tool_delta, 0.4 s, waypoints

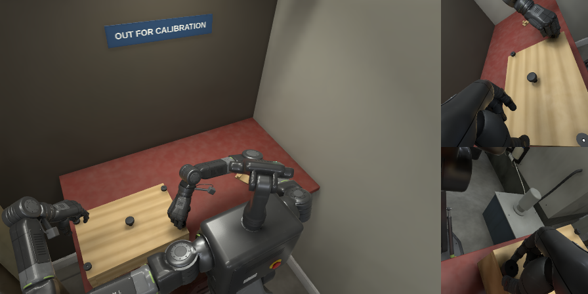R -67 1063 627, 0 100 0, -35 0 -94, 13, tips 16 27 124, 15 66 126, 7 44 69, -10 41 62, -21 41 56. L -419 923 516, 0 100 0, -59 0 -81, 28, tips 15 -17 124, 15 -77 126, 7 -43 74, -10 -40 66, -22 -39 60. Base. Camera 2026, 6 69 72, 100 -9 0

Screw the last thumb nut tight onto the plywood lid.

R501500500500500500501t487500500i513499500m500500500r500500500l500500500 L500500500500500500501t500500500i500500500m500500500r500500500l500500500 B500500500
